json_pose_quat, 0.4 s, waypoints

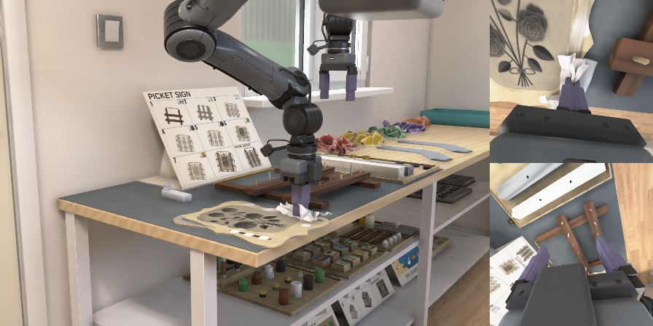R 254 -480 252, 0 0 -100, -91 42 0, 94. L 184 -53 18, 0 0 -100, -21 -98 0, 3. Base. Camera -278 1056 354, 47 -86 -19, -88 -48 0
{"right": {"position": [0.254, -0.480, 0.252], "rotation": [0.002, 0.537, -0.843, -0.001], "gripper": 0.094}, "left": {"position": [0.184, -0.053, 0.018], "rotation": [0.001, 0.995, -0.104, 0.001], "gripper": 0.003}, "base": [0.000, 0.000, 0.000]}

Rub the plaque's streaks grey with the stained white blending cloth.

{"right": {"position": [0.254, -0.480, 0.251]}, "left": {"position": [0.132, -0.031, 0.016], "rotation": [0.000, 0.994, -0.105, -0.001], "gripper": 0.004}}
